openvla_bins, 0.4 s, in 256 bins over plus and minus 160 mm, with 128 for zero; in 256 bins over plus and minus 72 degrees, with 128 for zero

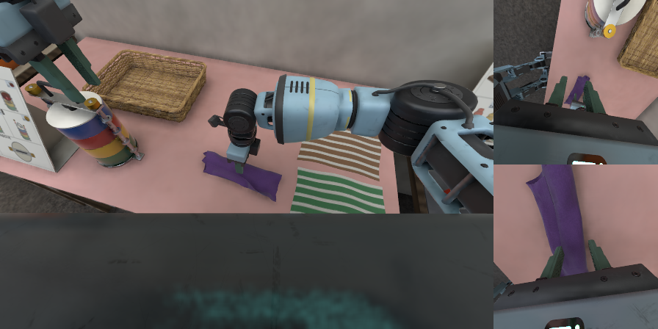R -12 -7 591, -1 51 86, 30 -82 49, 47. L -269 -129 318, 0 50 87, 20 -85 49, 33. Base. Head 0 60. Camera 1353, 0 -50 -87

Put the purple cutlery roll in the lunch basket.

128 133 134 128 128 128 110 128 128 128 128 128 128 76 128 128 128 128 128
